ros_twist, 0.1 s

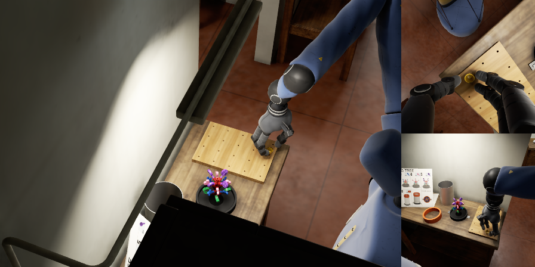R 493 -213 50, 0 0 -100, 60 80 0, 30, tips 0 -27 177, 15 25 178, -15 25 179. Camera 110 1013 1655, 30 -56 -78, -87 -49 2

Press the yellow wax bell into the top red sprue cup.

twist: {linear: {x: 0.002, y: 0.001, z: -0.035}, angular: {x: 0.00, y: 0.00, z: 0.00}}
gripper: {position: 0.030}
thumb: {thumb_x: 0.000, thumb_y: 0.000, thumb_z: 0.000}
index: {index_x: 0.000, index_y: 0.000, index_z: 0.000}
middle: {middle_x: 0.000, middle_y: 0.000, middle_z: 0.000}
